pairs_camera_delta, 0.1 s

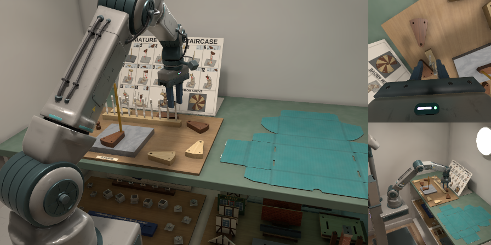R -31 -70 1080, 3 90 43, -60 37 -71, 35. Camera 511, -3 -90 -44

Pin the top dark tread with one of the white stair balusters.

position x=-1 y=+1 z=+0 grip=-28
